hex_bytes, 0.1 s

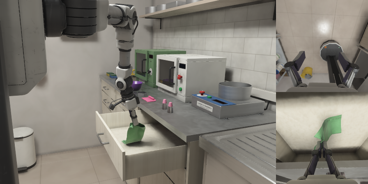R -12 415 1134, 25 96 9, -35 0 94, 3. L -799 215 925, 0 100 0, 94 0 35, 96. Camera 1276, 0 22 98, 100 -1 0

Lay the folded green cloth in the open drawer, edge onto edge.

82275388F800800800FF0800800800800800800000
